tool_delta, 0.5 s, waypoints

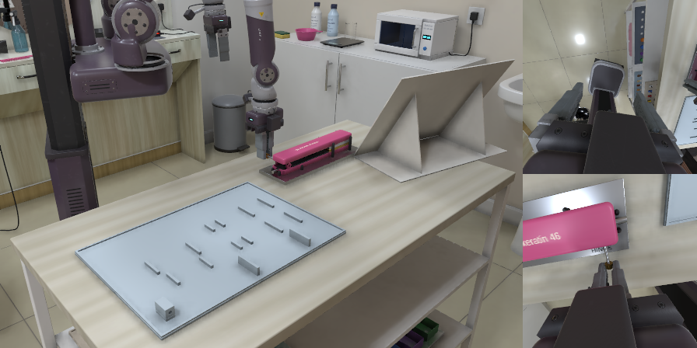R 8 530 1235, 0 100 0, -74 -1 -67, 12. L -135 336 1568, 7 100 -5, 41 -7 -91, 94. Base. Camera 572, 0 43 90, 100 0 0

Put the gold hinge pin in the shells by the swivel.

R528499500500500500488 L500500500 B500500500
